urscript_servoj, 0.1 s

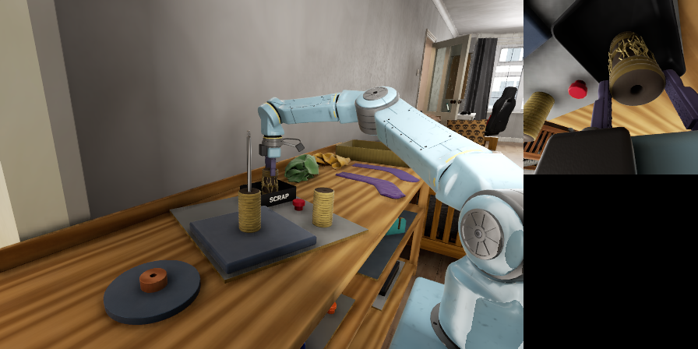R joints 49 68 67 59 -90 100 -78, 662 -276 116, 0 0 -100, 77 -63 0, 54. Torso joints 434. Camera 127 489 361, 58 -77 -26, -80 -60 0
servoj([0.8572, 1.1807, 1.1718, 1.0340, -1.5694, 1.7537, -1.3619])
rq_move(62)
set_torso([0.434])

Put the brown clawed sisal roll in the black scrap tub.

servoj([0.8635, 1.1906, 1.1820, 1.0470, -1.5812, 1.7451, -1.3472])
rq_move(96)
